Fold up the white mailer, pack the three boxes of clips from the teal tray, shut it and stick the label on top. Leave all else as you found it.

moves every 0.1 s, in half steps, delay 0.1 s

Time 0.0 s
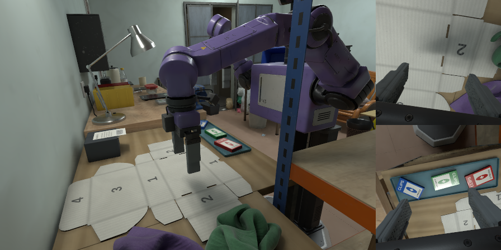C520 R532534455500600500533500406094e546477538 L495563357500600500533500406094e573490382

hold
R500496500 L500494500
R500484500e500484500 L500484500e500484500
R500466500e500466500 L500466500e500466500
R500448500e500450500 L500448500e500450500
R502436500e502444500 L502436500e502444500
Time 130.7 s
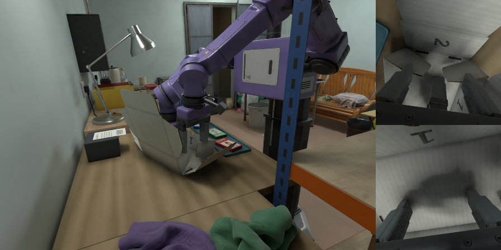C520 R482585406499600499567500426092e516509479 L501569389495600506426500433081e573469393

hold
R496512506
R495486512
R493448520
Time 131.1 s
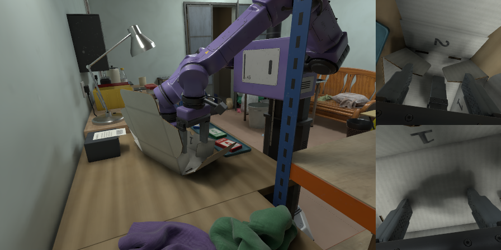C520 R482584407500600500567500426092e515507480 L501569388494600506426499433081e573469393

R487410529e470412541
R476392541e466408554
R463396558500500500460
R447406574500500500460
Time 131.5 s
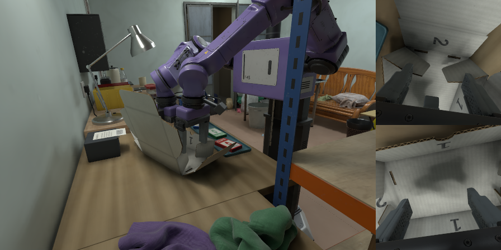C520 R479569414499600499567500426092e509492488 L500569389494600505426499433081e573469393

R436420589502500498460
R426436597502500498460 L506526498
R418450602502500498460e466464584
R411472604502500500465e464482582
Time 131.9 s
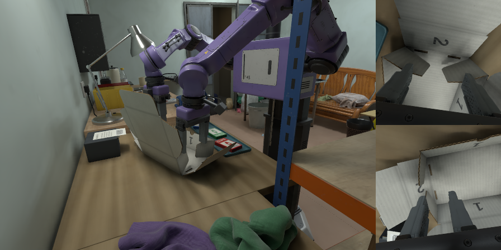C520 R467556430500600499567500426011e504481502 L500569389494600505426499433081e573468393

R407492604
R406512602
R408526596
R427552575 L506526498
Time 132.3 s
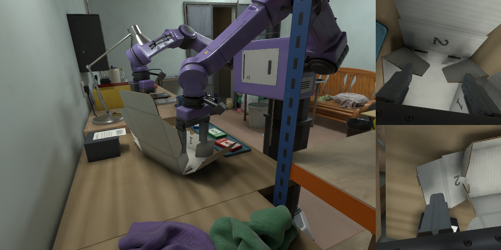C520 R452556448500600500567500426000e498481515 L500569389494600505426499433081e573468393

R450578550
R475588523
R492576502e488538499
R521540473500500500500 L504526500
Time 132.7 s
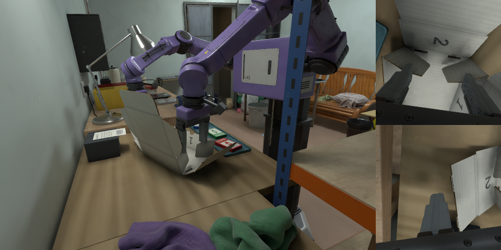C520 R446570455500600500567500426000e495488517 L500569389494600505426499433081e573468393

R546504444
R559464429
R559442429 L506526498
R553446438
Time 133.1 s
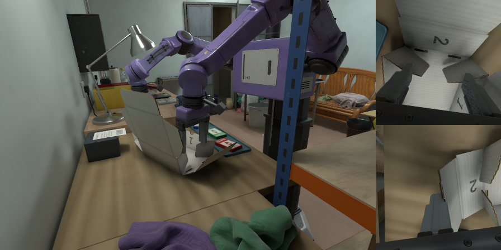C520 R454565446499600500567500426000e498485512 L500569389494600505426499433081e573469394

R546458446500500498520 L506526496
R538474452 L506528496
R534486454500500500540 L504532498500500496487
R536502452500500500526 L504534496
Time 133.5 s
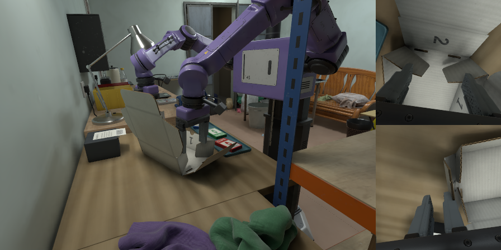C520 R461559438500600500567500426040e501482507 L500570389494600505426499433070e573469393

R538516450498500498526e507510476 L502532496500500496486
R540538450483500483500
R536554454469500471506
R527562467471500471500 L500524498
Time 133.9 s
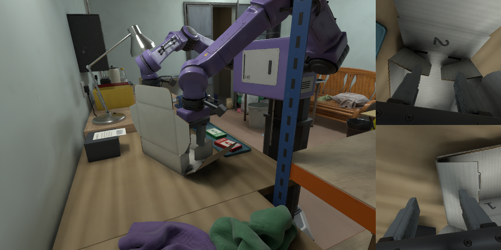C520 R469564430507599492566489426071e500485506 L500571389494600505426499433054e572469394

R515562477483500483496
R509556484504500502500
R504550490519500517485
R498538496531500529500
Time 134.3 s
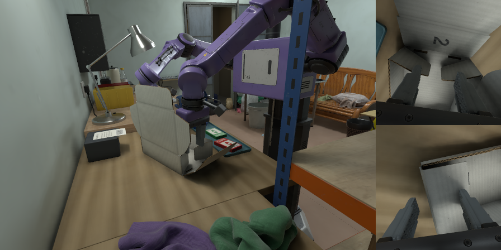C520 R471573427510599488566484426053e499490504 L500571389494600505426499432055e572469394

R490528502537500532496
R486522507540500536500
R486520509538500534496e539510442
R486518509527500525500e526512461
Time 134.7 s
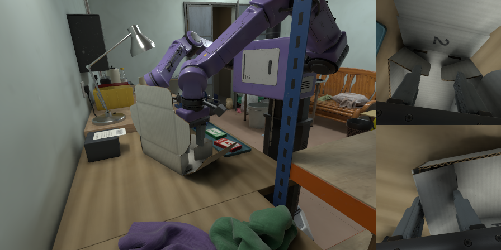C520 R470577428488598513566517427045e507490492 L500571389494600505426499432055e572469394

R486518509515500511487
R488516507500500498500
R492514502490500490492
R492512502485500485500
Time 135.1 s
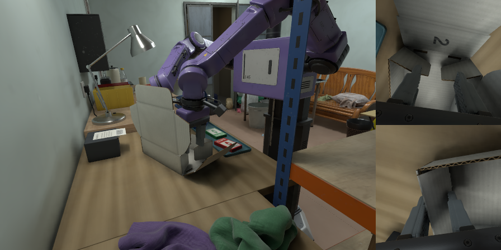C520 R469578429489599512566516426028e507491492 L500571389494600505426499432055e572469394

R492510502483500483490
R490508504481500483490
R490506504481500483490
R490504504487500489490
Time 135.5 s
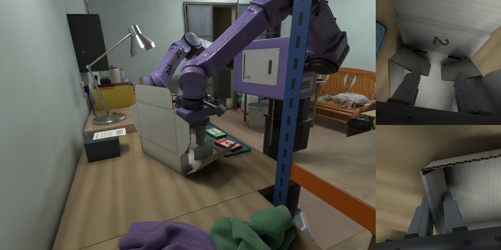C520 R469579429499600501567502425018e502491498 L500571389494600505426499432055e572469394

R490502504494500494491
hold
R488502505504500502500 L504524496
R482500511515496511500
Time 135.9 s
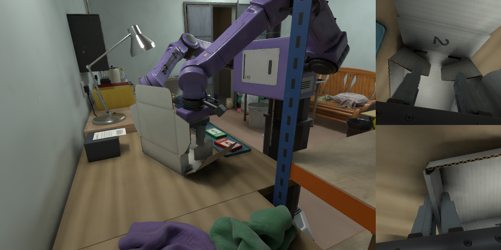C520 R469579429502600497567497426014e501492500 L500571389494600505426499433054e572469394

R475498519525490521524
R465488522534470537500
R461480518542448548540
R468472499542430554526e544472456
